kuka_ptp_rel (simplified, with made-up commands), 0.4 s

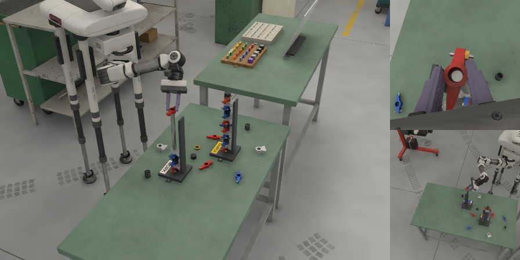R joints 50 109 -74 84 -118 101 77, 870 -162 362, 46 -54 -70, -75 -66 0, 29. Torso joints 516. Base. Camera 2112 -1123 1354, -61 54 -58, 67 74 -2

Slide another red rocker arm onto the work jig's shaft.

PTP_REL {A1 1.88, A2 -4.93, A3 -3.96, A4 6.17, A5 -3.24, A6 -2.43, A7 5.20}
GRIP(0.0)
